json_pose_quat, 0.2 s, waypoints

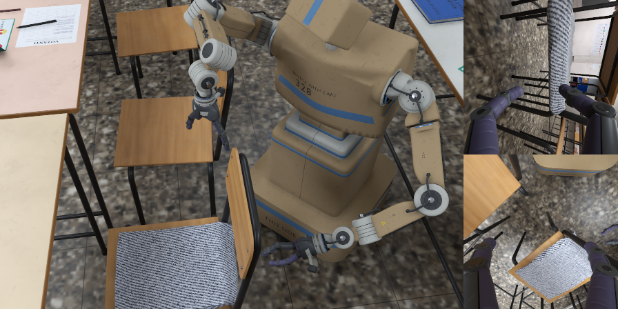R 482 -183 710, 0 0 -100, 0 100 0, 126, tips 0 -74 146, 0 74 147. L 576 126 437, 63 -68 -37, 26 -27 93, 52, tips 0 34 146, 0 -34 146. Camera 1250 523 1800, -52 -41 -75, -61 79 -1
{"right": {"position": [0.482, -0.183, 0.710], "rotation": [0.001, 0.000, -1.000, 0.002], "gripper": 0.126, "thumb": [0.000, -0.074, 0.146], "index": [0.000, 0.074, 0.147]}, "left": {"position": [0.576, 0.126, 0.437], "rotation": [0.523, 0.770, 0.304, 0.202], "gripper": 0.052, "thumb": [0.000, 0.034, 0.146], "index": [0.000, -0.034, 0.146]}}

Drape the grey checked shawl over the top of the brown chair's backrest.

{"left": {"position": [0.582, 0.121, 0.436], "rotation": [0.524, 0.765, 0.310, 0.209], "thumb": [0.000, 0.035, 0.146]}}
